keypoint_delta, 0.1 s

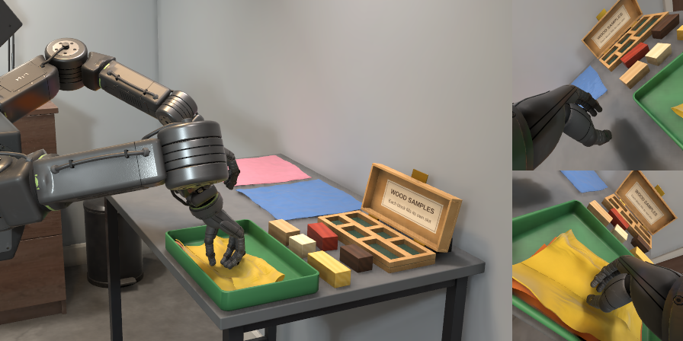R -63 590 1340, -16 98 -8, 89 18 42, 13, tips 12 26 104, 18 51 106, 3 52 105, -11 52 102, -23 54 92. L -72 510 1575, 0 100 0, -90 0 -43, 34, tips 12 -16 105, 17 -62 105, 3 -63 105, -10 -63 102, -23 -64 92. Base. Camera 1412, 0 29 96, 100 -2 0

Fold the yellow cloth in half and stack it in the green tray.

R504501502496498498504500502t500500500i500501500m500500500r500500500l500500500 L500500500504500502496500498t500501500i500500500m500500500r500501500l500500500 B500500500
